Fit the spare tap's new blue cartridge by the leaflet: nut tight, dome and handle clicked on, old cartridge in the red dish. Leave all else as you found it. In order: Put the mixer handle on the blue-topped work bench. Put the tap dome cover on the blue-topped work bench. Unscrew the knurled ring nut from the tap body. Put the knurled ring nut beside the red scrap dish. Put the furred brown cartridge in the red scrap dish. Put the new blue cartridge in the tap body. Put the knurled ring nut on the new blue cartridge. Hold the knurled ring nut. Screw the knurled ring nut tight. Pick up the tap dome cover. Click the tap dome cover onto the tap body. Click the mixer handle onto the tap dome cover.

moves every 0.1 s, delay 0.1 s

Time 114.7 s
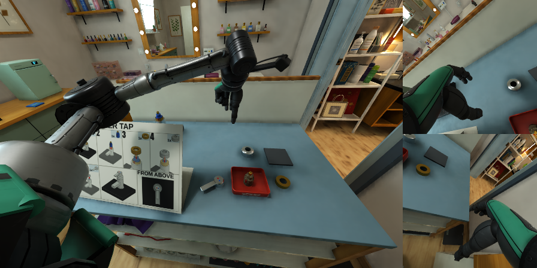C537 R604591266500600500546500589096t515488623i521606624m504606625r487607622l472604602e578599179 L530560355500600500500500400071t515496625i524410625m506410625r490460566l479461559e445530323 E527532

L547507469499497500500e557502497
L547507468500497500500e558500492
L546507468500497500500e557502488
L546507467500497499500e555494483
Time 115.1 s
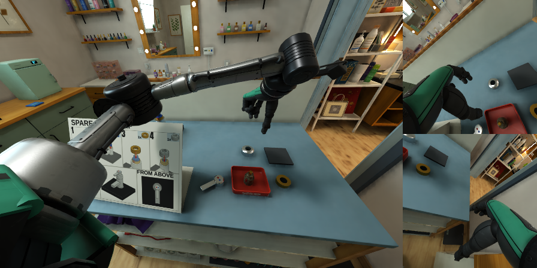C537 R604590266500600499546501589096t515488623i521606624m504606625r487607622l472604602e578599179 L547562344499600500505500400071t515496625i524410625m506410625r490460566l479461559e461528321 E527532

L544513468500496499500e554495479
L542515471500496499500e552502476
L533527477500496500500e544513478
L522539484500496500500
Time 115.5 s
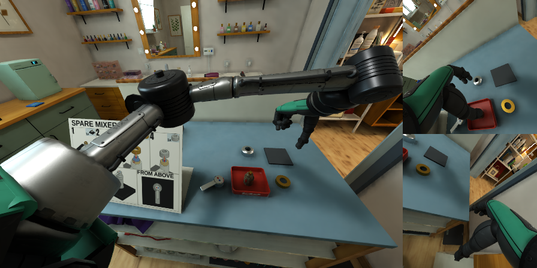C537 R604591266500600500546500589096t515488623i521606624m504606625r487607622l472604602e578599179 L567567331500600500511500401071t515496625i524410625m506410625r490460566l479461559e482526314 E527532

L510545491500496499500
L502546496500496499500
L499547498500497499500
L498547498500497500500
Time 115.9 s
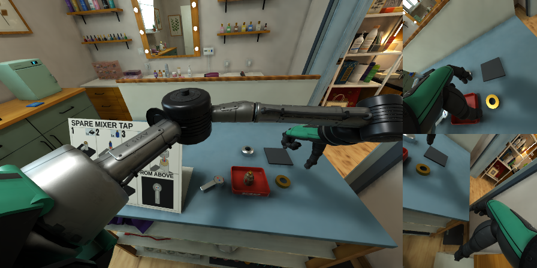C537 R604591266500600500546500589096t515488623i521606624m504606625r487607622l472604602e578599179 L573585327500600500517500401071t515496625i524410625m506410625r490460566l479461559e490535310 E527532

L498547498500496500500
L498545498500496500500
L498537498
L498527498500498500500
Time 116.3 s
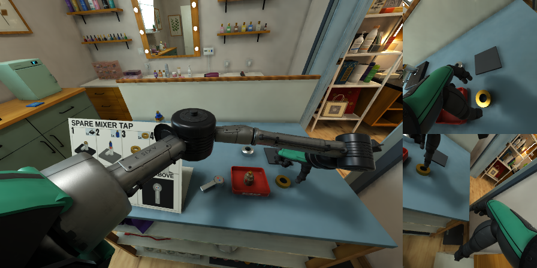C537 R604591266500600500546500589096t515488623i521606624m504606625r487607622l472604602e578599179 L573604327500600500522500402071t515496625i524410625m506410625r490460566l479461559e491545308 E527532

L498515498
hold
hold
L498503498t500501500i500501500m500501500
